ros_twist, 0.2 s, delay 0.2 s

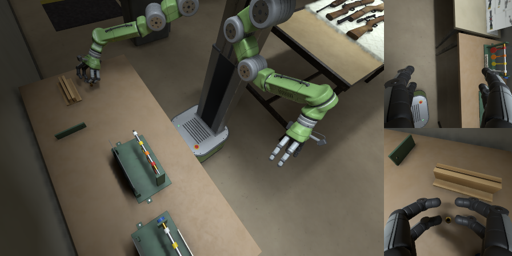R 651 -379 56, 65 18 -74, 26 -96 0, 23, tips 19 -19 130, 18 20 130, -18 20 131, -18 -19 130. L 218 588 261, 43 27 -86, 90 -13 41, 126, tips 18 74 147, 18 -74 147, -18 -74 147, -18 74 147. Base. Camera 758 541 948, -40 -33 -86, -78 62 12

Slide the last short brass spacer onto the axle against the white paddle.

right_twist: {linear: {x: 0.003, y: 0.006, z: -0.083}, angular: {x: 0.00, y: 0.00, z: 0.00}}
right_gripper: {position: 0.023}
right_thumb: {thumb_x: 0.000, thumb_y: 0.000, thumb_z: 0.000}
right_index: {index_x: 0.000, index_y: 0.000, index_z: 0.000}
right_middle: {middle_x: 0.000, middle_y: 0.000, middle_z: 0.000}
right_ring: {ring_x: 0.000, ring_y: 0.000, ring_z: 0.000}
left_twist: {linear: {x: 0.000, y: 0.000, z: 0.000}, angular: {x: 0.00, y: 0.00, z: 0.00}}
left_gripper: {position: 0.126}
left_thumb: {thumb_x: 0.000, thumb_y: 0.000, thumb_z: 0.000}
left_index: {index_x: 0.000, index_y: 0.000, index_z: 0.000}
left_middle: {middle_x: 0.000, middle_y: 0.000, middle_z: 0.000}
left_ring: {ring_x: 0.000, ring_y: 0.000, ring_z: 0.000}
cmd_vel: {linear: {x: 0.000, y: 0.000}, angular: {z: 0.00}}
